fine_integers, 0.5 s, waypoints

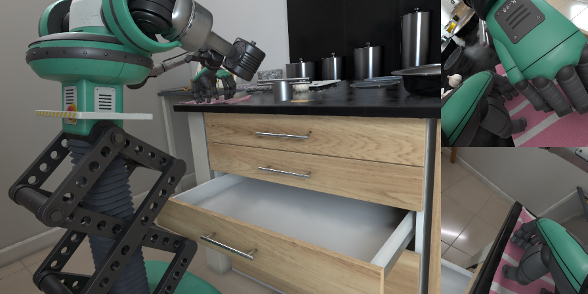R 503 138 835, 0 1 -100, 3 100 1, 43, tips 15 18 124, 21 76 125, 4 76 125, -13 76 122, -27 78 109. L 604 131 835, -1 -1 -100, 3 100 -1, 43, tips 14 -18 124, 21 -75 126, 4 -75 125, -13 -77 121, -28 -78 109. Base. Camera -387 -826 955, 68 69 -24, 69 -72 -11
50255,13756,83547,415,31398,133,4284,1480,1795,12419,2067,7586,12536,381,7572,12515,-1271,7637,12167,-2698,7789,10880,60448,13122,83540,-520,-31361,204,4252,1431,-1770,12440,2100,-7513,12564,366,-7531,12510,-1300,-7664,12132,-2762,-7826,10893,0,0,0

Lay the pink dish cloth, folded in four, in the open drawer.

50290,13775,83197,321,31406,120,3266,1479,2278,12415,2124,6967,12533,384,6949,12507,-1270,7010,12169,-2771,6981,10881,60477,13160,83185,-377,-31322,195,3352,1535,-2262,12430,2098,-7023,12554,435,-7160,12499,-1299,-7039,12134,-2767,-7020,10893,9,-13,0
